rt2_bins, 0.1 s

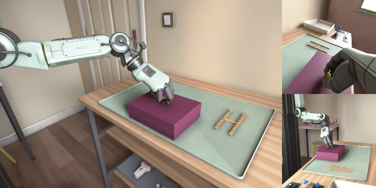R 566 -133 98, 31 13 -94, 28 -96 -4, 14, tips 20 38 148, 31 72 150, 8 71 150, -13 51 67. Camera 206 -623 422, 42 79 -45, 86 -50 -7

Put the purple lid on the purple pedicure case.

0 128 128 128 128 128 128 217 128 127 127 128 130 128 128 129 128 128 128 128
